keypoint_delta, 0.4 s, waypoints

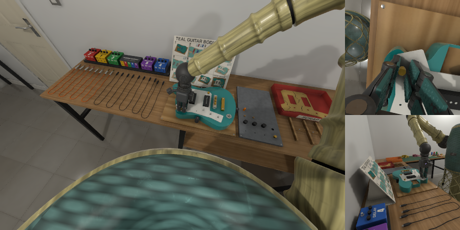R 56 555 442, 0 100 0, 36 0 93, 19. Base. Head 7 55. Camera 636, 0 82 57, 100 0 0

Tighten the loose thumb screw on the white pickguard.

R500501500531500502467500498 B500500500 E500500
